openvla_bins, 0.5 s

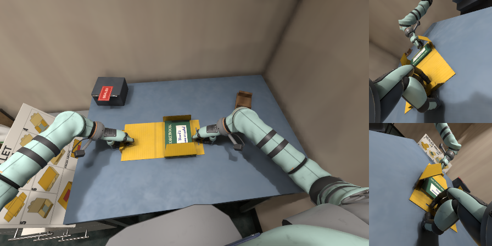R 68 77 693, -16 55 82, -98 -19 -6, 5, tips 15 27 90, 15 52 91, 5 36 62. L -231 90 673, 7 55 83, -97 23 -7, 10, tips 14 -24 90, 14 -55 92, 5 -37 62. Base. Head -17 50. Camera 1390, 3 -57 -82

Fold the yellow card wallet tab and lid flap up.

118 129 127 128 128 128 19 128 128 128 128 128 128 128 128 128 130 128 128 128 128 128 31 128 128 128 128 128 128 128 128 128 128 128 128 128 128
